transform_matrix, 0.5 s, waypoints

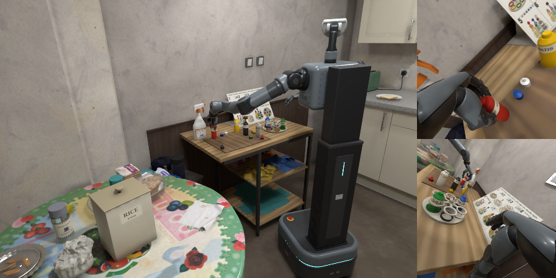R 707 -160 135, 7 28 -96, 26 92 29, 96, tips 17 -13 122, 29 106 123, 6 107 125, -18 107 121. L 534 580 95, 2 0 -100, -99 -13 -2, 32, tips 17 -19 123, 25 -69 125, 6 -67 125, -13 -41 64. Base. Camera -1325 985 762, 91 -18 -37, -21 -98 -5
right matrix: -0.963 0.261 0.073 0.707 0.271 0.921 0.279 -0.160 0.006 0.288 -0.958 0.135; gripper: 0.096; thumb: 0.017 -0.013 0.122; index: 0.029 0.106 0.123; middle: 0.006 0.107 0.125; ring: -0.018 0.107 0.121
left matrix: 0.134 -0.991 0.015 0.534 -0.991 -0.134 0.004 0.580 -0.002 -0.016 -1.000 0.095; gripper: 0.032; thumb: 0.017 -0.019 0.123; index: 0.025 -0.069 0.125; middle: 0.006 -0.067 0.125; ring: -0.013 -0.041 0.064
base: 0.000 0.000 0.000

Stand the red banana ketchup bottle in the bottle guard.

right matrix: -0.963 0.261 0.073 0.707 0.271 0.921 0.279 -0.161 0.006 0.288 -0.958 0.135; gripper: 0.095
left matrix: 0.134 -0.991 0.015 0.534 -0.991 -0.134 0.004 0.577 -0.002 -0.016 -1.000 0.173; gripper: 0.018; thumb: 0.018 -0.034 0.121; index: 0.025 -0.063 0.123; middle: 0.006 -0.059 0.123; ring: -0.013 -0.041 0.059
